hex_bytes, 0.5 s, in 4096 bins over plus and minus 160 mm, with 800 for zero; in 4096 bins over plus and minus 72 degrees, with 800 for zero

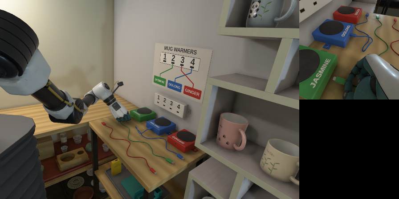R -92 459 878, 33 84 43, 64 14 -76, 0, tips 18 39 107, 19 51 108, 7 46 62, -10 43 56, -22 42 51. Base. Camera 472, 3 35 94, 100 -8 0

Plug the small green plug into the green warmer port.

817802811800800800FEF800800800800800800800800800800800800800800800800800800
